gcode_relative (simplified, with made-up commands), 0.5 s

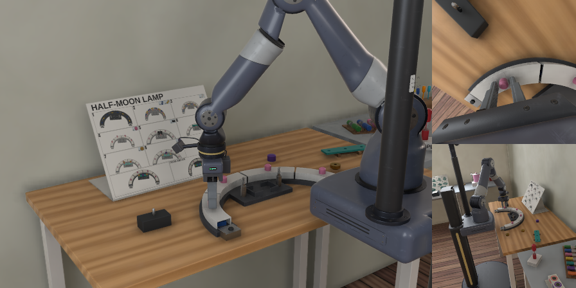R 327 337 49, 0 1 -100, 87 -50 -1, 28. Base. Camera -697 984 612, 80 -51 -32, -55 -84 -1

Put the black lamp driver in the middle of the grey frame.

G91 G1 X1.9 Y6.2 Z20.7 A0.0 B0.0 C1.7 S57.0
